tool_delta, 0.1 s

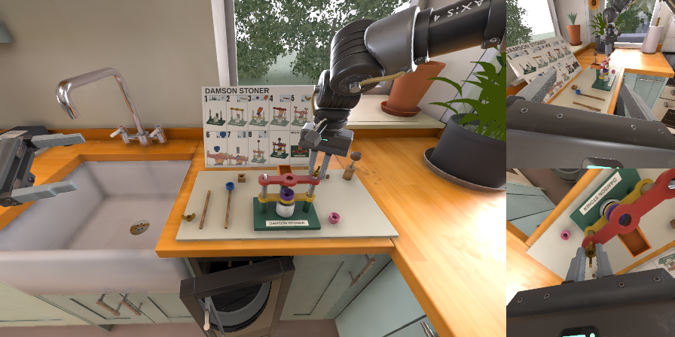R 173 312 391, 0 100 0, -90 0 44, 18. L -346 204 286, 91 7 41, 38 28 -88, 110. Base. Camera 510, 0 62 79, 100 0 0

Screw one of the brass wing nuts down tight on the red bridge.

R500500506500500500495 L500500500 B500500500
